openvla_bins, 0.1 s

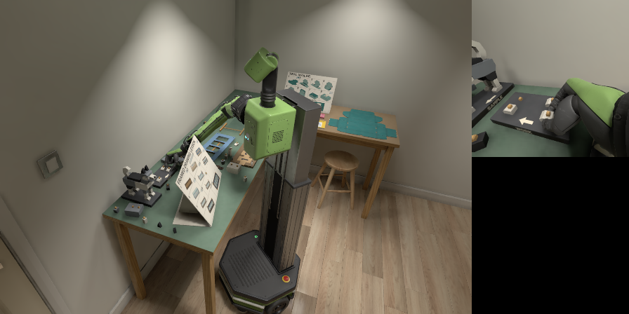R -400 69 1716, -25 97 -5, -93 -23 29, 7, tips 16 31 124, 16 61 125, 6 45 63, -10 43 56. Base. Camera 1072, 2 -82 -57

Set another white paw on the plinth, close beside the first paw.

128 128 128 128 128 128 22 128 126 128 128 130 128 128 128 128 128 128 128 128 128 128
